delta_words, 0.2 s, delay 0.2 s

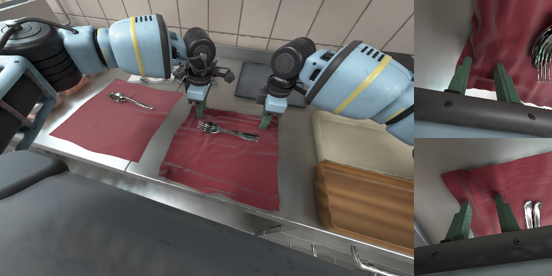R 191 379 344, -1 100 1, -23 0 -97, 36. L -19 379 392, 0 100 0, -24 0 -97, 35. Base. Head 17 54. Camera 392, 0 81 58, 100 0 0

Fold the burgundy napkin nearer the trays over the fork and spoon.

R down 2 away 1 tipaway 0 close 6 L down 2 close 4 B500500500
